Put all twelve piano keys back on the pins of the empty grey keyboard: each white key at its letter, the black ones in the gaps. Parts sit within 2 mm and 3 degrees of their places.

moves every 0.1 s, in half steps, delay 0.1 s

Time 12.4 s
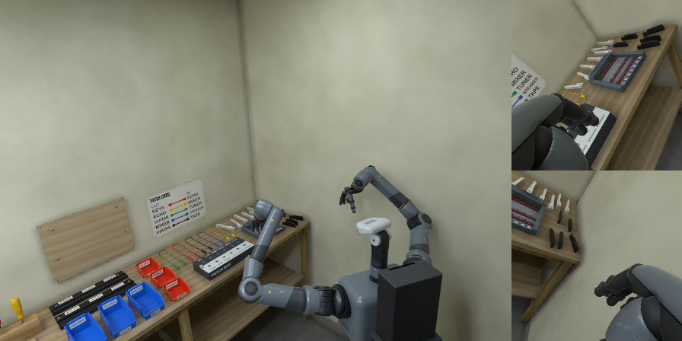C518 R613694648500600500472500596096t517487622i529606624m506607625r482607621e686698596 L493698596500600500528500404096t517513622i529394623m506393625r482393621e479707505

hold
R500498500 L500498500
R500492500e500492500 L500492500e500492500
R500484500e500484500 L500484500e501484498
R501478498e500478500 L501478498e501476498
R501470498e502472501 L501470498e500472500
R500464500e502464501 L500464500e500464500
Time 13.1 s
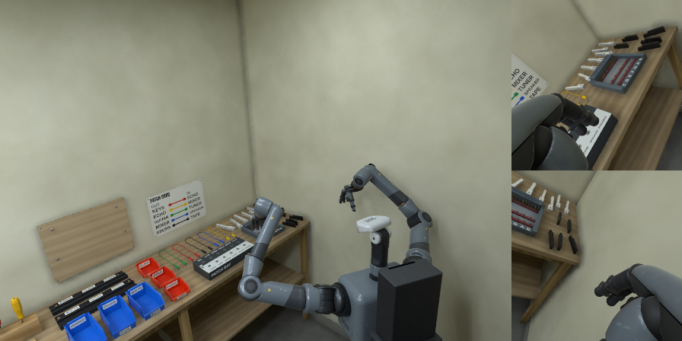C518 R613691648500600500472500596096t517487622i529606624m506607625r482607621e686695596 L493695596500600500528500404096t517513622i529394623m506393625r482393621e479704505

R500458500e500458500 L500458500e500458500
R500452500e498454499 L500452500e501456503
R500446500e496452500 L500446500e501458510
R500454500e497458501 L500452500e501460507
R500460500e500460500 L500462500e500460500
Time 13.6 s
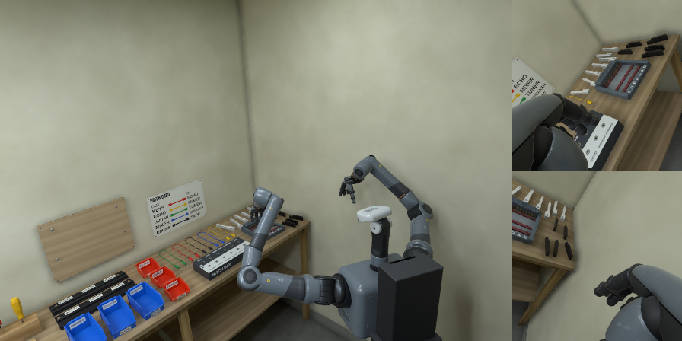C518 R613677648500600500472500596096t517487622i529606624m506607625r482607621e685681596 L493681596500600500528500404096t517513622i529394623m506393625r482393621e479691506

R500462500e502462501 L500464500e499460497
R501456498e500458500 L500456500e500458500
R501460498e501458498 L501458498e500458500
R500462500e501462498 L501462498e501462498
R500464500e500464500 L500464500e500466500
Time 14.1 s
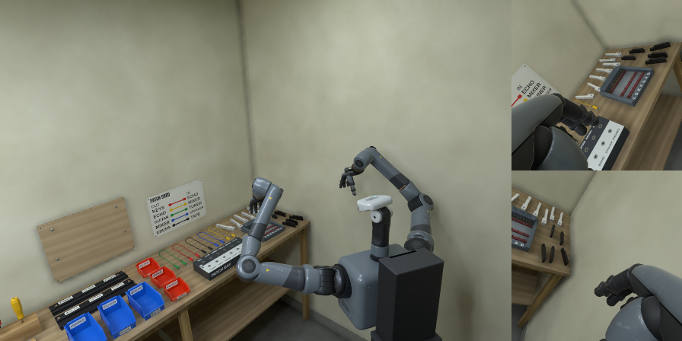C518 R613667648500600500472500596096t517487622i529606624m506607625r482607621e685670596 L493671596500600500528500404096t517513622i529394623m506393625r482393621e479680506

R500464500e500464500 L500462500e499464502
R500464500e500464500 L500462500e500462500
R500464500e500464500 L500466500e499462497
R500460500e500462500 L500462500e500462500
R500458500e500460500 L500458500e499460502
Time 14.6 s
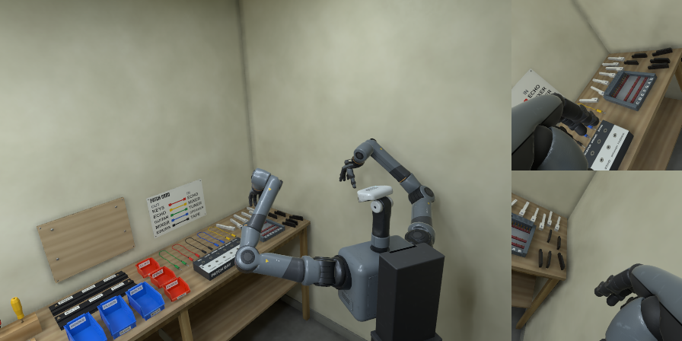C518 R613657648500600500472500596096t517487622i529606624m506607625r482607621e685660596 L493661596500600500528500404096t517513622i529394623m506393625r482393621e479669506

R500460500e502460501 L500460500e500460500
R500460500e502458501 L500458500e500458500
R501454498e500456500 L500454500e500454500
R501456498e501456498 L501458498e501456498
R500460500e500460500 L501462498e501460498
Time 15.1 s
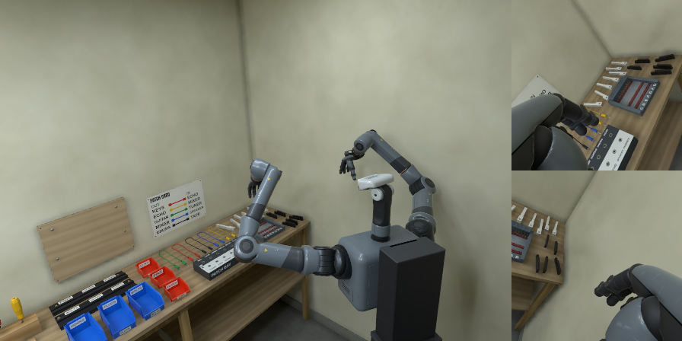C518 R613646648500600500472500596096t517487622i529606624m506607625r482607621e685650596 L493650596500600500528500404096t517513622i529394623m506393625r482393621e479660506

R500462500e500462500 L500462500e500462500
R500464500e502462501 L500462500e500460500
R500458500e500458500 L500456500e500458500
R500458500e500458500 L500458500e500458500
R501458498e500460500 L500460500e500460500
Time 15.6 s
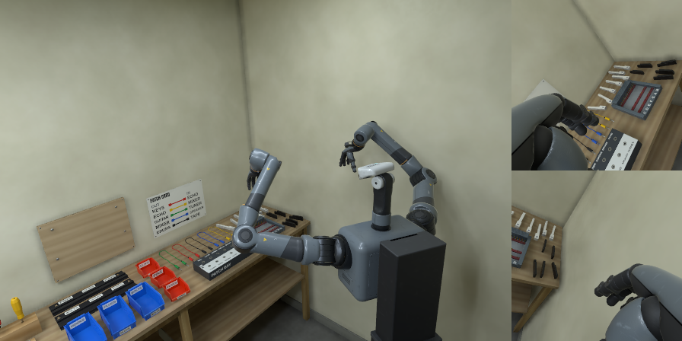C518 R613634648500600500472500596096t517487622i529606624m506607625r482607621e685637596 L493638596500600500528500404096t517513622i529394623m506393625r482393621e479647506

R500458500e500460500 L500460500e500460500
R500460500e500460500 L500460500e500460500
R500460500e500460500 L500458500e500458500
R500458500e500458500 L501458498e500458500
R500458500e500458500 L501460498e501458498
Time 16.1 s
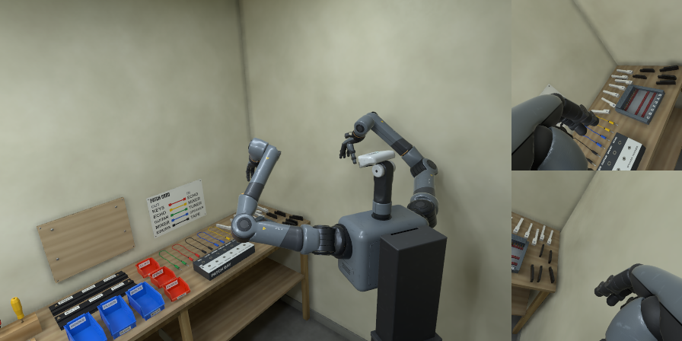C518 R613624648500600500472500596096t517487622i529606624m506607625r482607621e685628596 L493628596500600500528500404096t517513622i529394623m506393625r482393621e479638506

R501460498e500460500 L500460500e500460500
R501462498e503462499 L500460500e500460500
R500460500e502460501 L500460500e500460500
R502462501e503460499 L500462500e500458496
R500470500e504464500 L500470500e500460491
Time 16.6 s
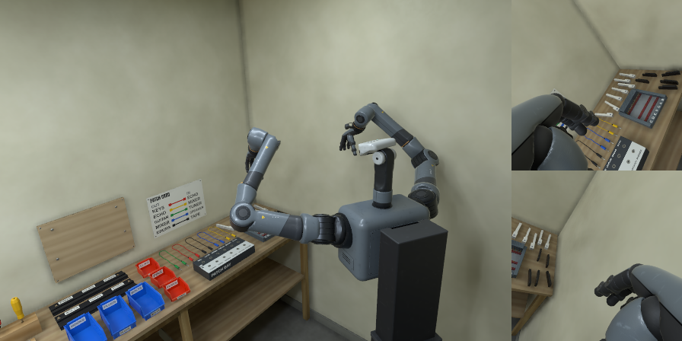C518 R613613648500600500472500596096t517487622i529606624m506607625r482607621e685617596 L493617596500600500528500404096t517513622i529394623m506393625r482393621e479627506

R500476500e503472499 L501476498e499468493
R500482500e502480501 L501482498e500480496
R500490500 L500490500e500490500
hold
hold
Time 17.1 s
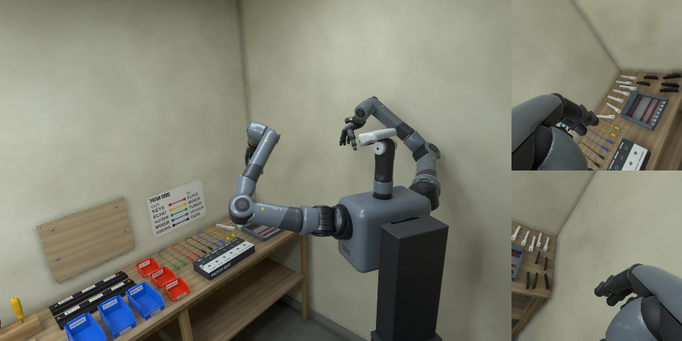C518 R613607648500600500472500596096t517487622i529606624m506607625r482607621e686611596 L493611596500600500528500404096t517513622i529394623m506393625r482393621e479619504

hold
R501498498
hold
hold
Lr501507501
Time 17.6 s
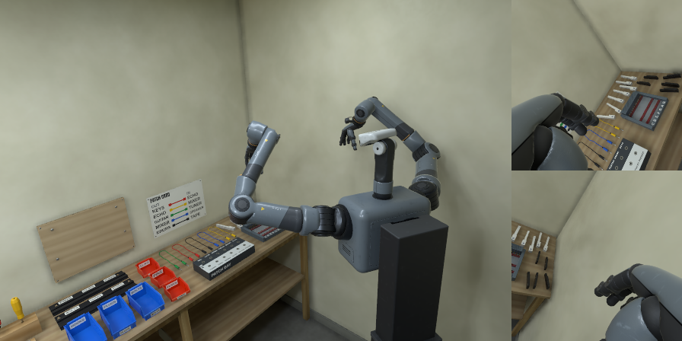C518 R613607648500600500472500596096t517487622i529606624m506607625r482607621e686611596 L493611596500600500528500404096t517513622i529394623m506393625r482393621e479619504

Lr503532498
Lr505561475
Lr504557450
Lr502534453
hold
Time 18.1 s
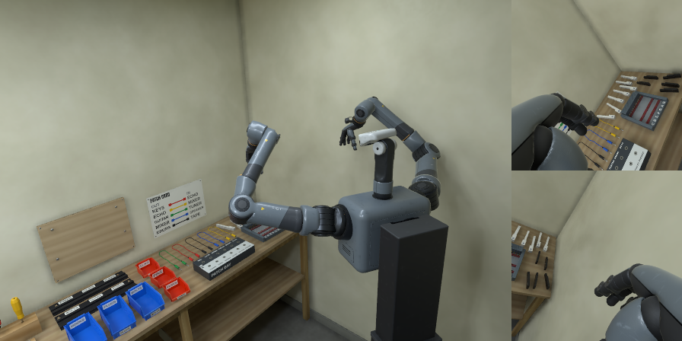C518 R613607648500600500472500596096t517487622i529606624m506607625r482607621e686611596 L493611596500600500528500404096t517513622i529394623m506393625r487458587e479619505

Lr500501492
Lr500500495
R500496500 Lr500499496
R501484498503500502500
R503458495507502504500 Lr500499498
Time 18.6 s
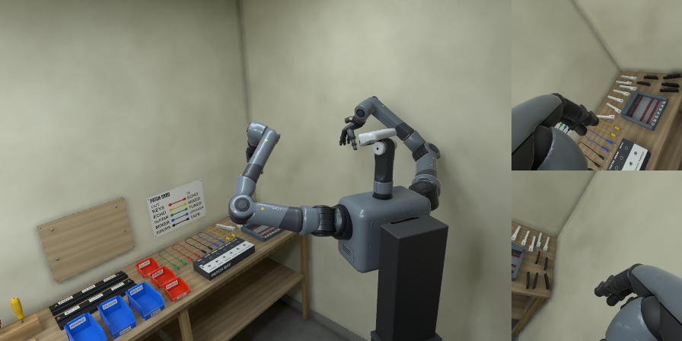C518 R613606648500600500472499596096t517487622i529606624m506607625r482607621e686610596 L493611596500600500528500404096t517513622i529394623m506393625r487460568e479619505

R507424488511502509500 Lr500500499
R510394478517502514500
R517368466522502517500e503450474
R523344451527502522500e505442466
R533328434529500526500e504438461
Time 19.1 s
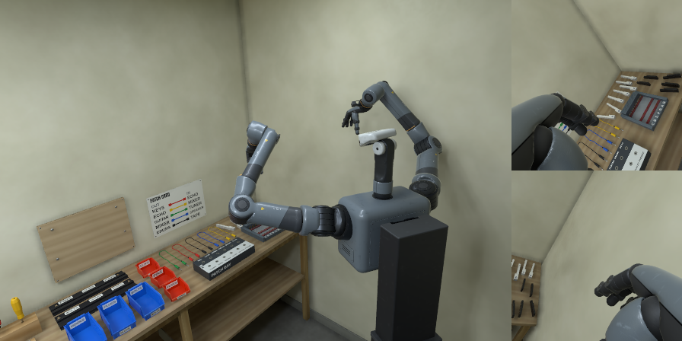C518 R615580643488598515475482595096t517487622i529606623m506607625r482607621e685602592 L493611596500600500528500404096t517513622i529394623m506393625r487460567e479619505

R541318415530500528500e505438455 L501498498
R550318395532498529500e509438448
R561320376532496532500e515442442
R572330359534494533500e517448438
R580350350531492534500e519456435
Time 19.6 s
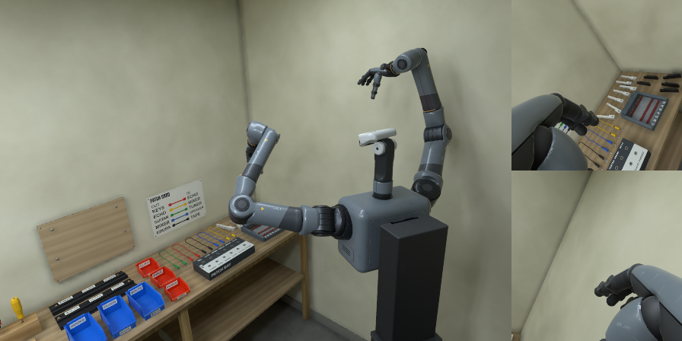C518 R630526613459580544484447583096t517487622i529606623m506607625r482607621e688582576 L493611596500600500528500404096t517513622i529394623m506393625r487460567e479619505

R584370348530490533500e520464436
R585392353529488530500e521472438
R582416363525488528500
R575436375521488523500
R566454395519490520500
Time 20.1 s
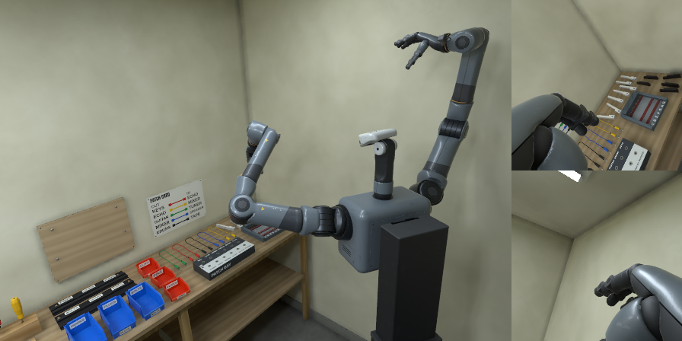C518 R651498574435553554493425566096t517487622i529606623m506607625r482607621e693575559 L494611596500600500528500404096t517513622i529394623m506393625r487460567e479620505

R552468417514492515500
R538480441510494510500
R521490466506496506500
R507496488
hold
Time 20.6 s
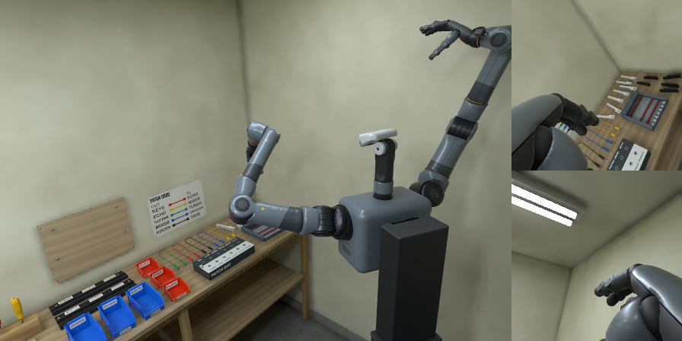C518 R661493559428542555497419558096t517487622i529606623m506607625r482607621e695574554 L494611596500600500528500404096t517513622i529394623m506393625r487460567e479620505

hold
hold
hold
L501502498
L503508502498504499500
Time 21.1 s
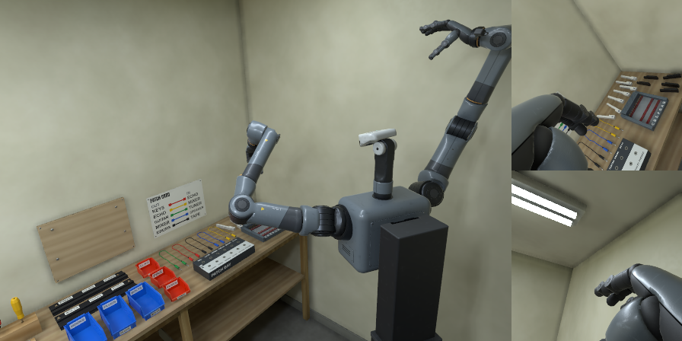C518 R660493559428542555497419559096t517487622i529606623m506607625r482607621e695574554 L493611596500600500528500404096t517513622i529394623m506393625r487460567e479620505

L505518507497508501500
L506532510496512500500e497518510
L509544512494518499500e495528513
L511554513493522501500e495534513
L512562511494524499500e495540509
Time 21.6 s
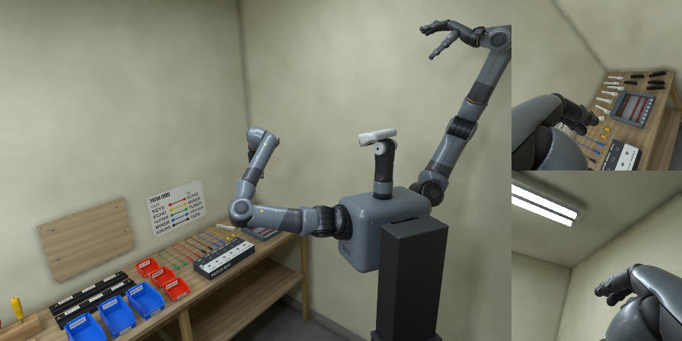C518 R660493560428542555497419559096t517487622i529606623m506607625r482607621e695573554 L496621599500600495514495401096t517513622i529394623m506393625r487460567e478625507

L514570508493526496500e495550509
L515578506491530495500e496560511
L514586503494532494500e500564504
L513592498495532493500e501568494
L509596492497532489500e504576484
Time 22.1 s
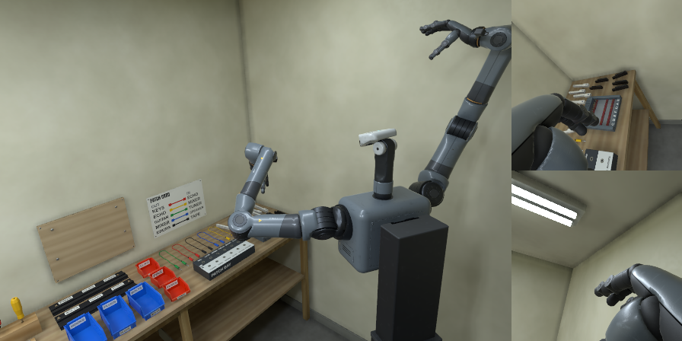C518 R660493560428542555497419559096t517487622i529606623m506607625r482607621e695573554 L499643600502599489486489402096t517513622i529394623m506393625r487460567e478641508

L507598483500530488500e509580480
L502598476502528488500e515586469
L498598467505524487500e522586457
L496598459505522487500e528582447
L491596451507518488500e534576436
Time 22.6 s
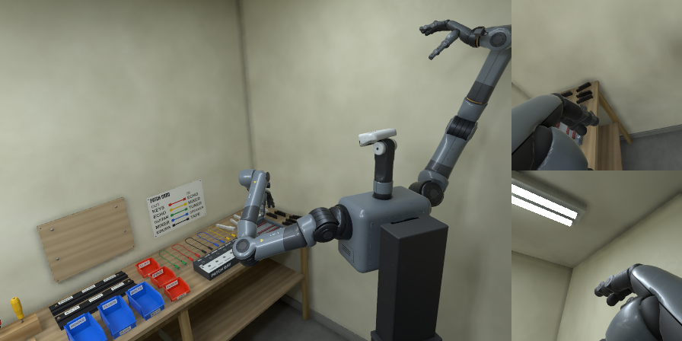C518 R660493560428542555497419559096t517487622i529606623m506607625r482607621e695573554 L500670592511599490461496408096t517513622i529394623m506393625r487460567e483664498

L486594444509514489500e541572427
L481590436510508490500
L477586427511504493500
L473580418511500497500
L470574412509498500500
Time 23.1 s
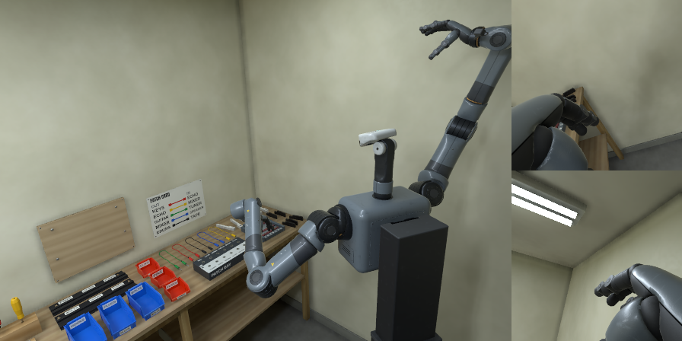C518 R660493560428542555497419559096t517487622i529606623m506607625r482607621e695573554 L496692577519598499454508411096t517513622i529394623m506393625r487460567e493679480

L469568409506494501500
L471562405504492505500
L472552404502492508500e565496422
L474544403501492510500e562486427
L477536407500492509500e560484435
